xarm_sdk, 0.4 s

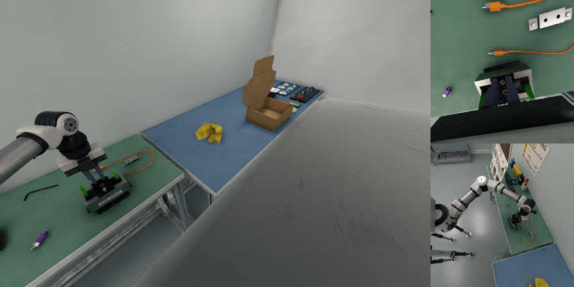R 774 -69 87, 0 0 -100, -6 -100 0, 16. Base. Camera 225 -65 540, 50 -59 -64, -76 -65 0
arm.set_servo_cartesian([773.6, -68.8, 86.9, -179.8, -0.1, -3.7])
arm.set_gripper_position(122)
base.move(0.0, 0.0, 0.0)

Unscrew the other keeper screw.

arm.set_servo_cartesian([773.4, -68.9, 86.7, -179.8, -0.1, -58.0])
